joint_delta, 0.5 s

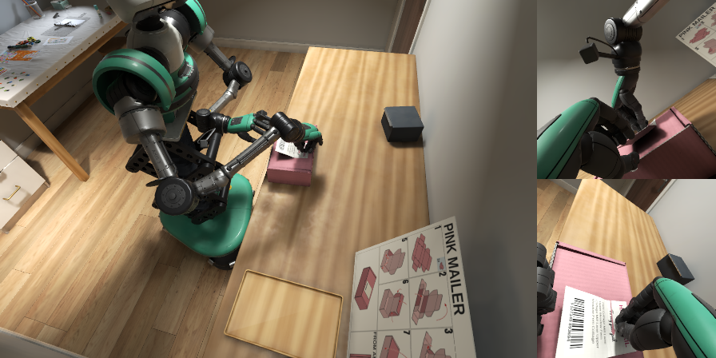R joints 40 49 -35 110 70 -67 -16, 494 -141 889, 4 5 -100, 58 81 6, 0, tips 15 43 123, 21 51 126, 4 48 125, -12 51 122, -28 90 109. L joints 44 7 -95 114 -49 -98 78, 371 -131 907, 73 -6 -68, -67 10 -74, 17, tips 14 -30 124, 21 -61 125, 4 -62 126, -13 -62 121, -27 -65 109. Torso joints 242. Base. Camera 474 -821 1591, -9 61 -79, 100 8 -6

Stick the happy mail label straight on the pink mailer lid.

R494497495491497507493501t501511496i499492497m501498499r500500500l500500500 L490496515519527490480498t501498500i500499500m500500500r500501500l500500500 B500500500
